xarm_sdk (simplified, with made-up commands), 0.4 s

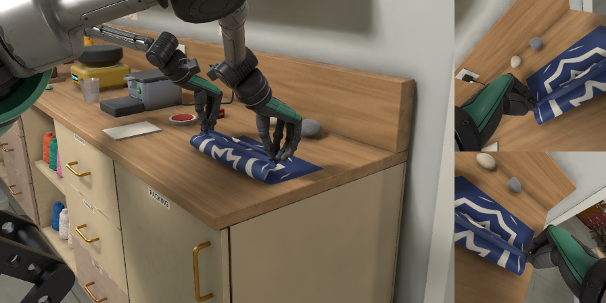R 589 -158 859, -1 -1 -100, 100 -1 -1, 0, tips 14 39 125, 21 49 125, 3 45 125, -12 47 122, -28 49 110. L 591 94 859, 0 1 -100, -100 1 0, 0, tips 15 -39 125, 21 -50 126, 5 -47 126, -12 -47 121, -28 -49 109. Base. Camera -61 -914 1232, 54 77 -35, 81 -58 -3
right.set_servo_cartesian([589.0, -158.3, 858.6, -179.6, 0.8, 89.5])
right.set_gripper_position(0)
right.move_thumb(14.4, 38.8, 124.8)
right.move_index(21.2, 49.1, 125.3)
right.move_middle(2.7, 45.4, 124.8)
right.move_ring(-12.4, 47.4, 122.0)
right.move_little(-27.7, 49.0, 109.5)
left.set_servo_cartesian([591.0, 94.4, 859.0, 180.0, 0.3, -90.3])
left.set_gripper_position(0)
left.move_thumb(15.0, -39.4, 125.5)
left.move_index(21.3, -50.4, 125.7)
left.move_middle(4.8, -46.8, 125.7)
left.move_ring(-12.5, -47.0, 121.4)
left.move_little(-28.0, -49.0, 109.3)
base.move(0.0, 0.0, 0.0)

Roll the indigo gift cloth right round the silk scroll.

right.set_servo_cartesian([607.7, -158.8, 828.9, -179.9, 0.7, 89.5])
right.move_thumb(19.6, 76.9, 104.4)
right.move_index(18.6, 28.4, 115.0)
right.move_middle(5.4, 37.0, 119.9)
right.move_little(-27.6, 48.9, 109.5)
left.set_servo_cartesian([609.5, 94.5, 829.1, 180.3, 0.3, -90.3])
left.move_thumb(20.4, -79.5, 103.9)
left.move_index(18.8, -29.4, 115.4)
left.move_middle(4.9, -36.9, 120.0)
left.move_ring(-12.4, -47.2, 121.1)
left.move_little(-27.9, -49.3, 109.3)
base.move(0.0, -0.1, 0.0)
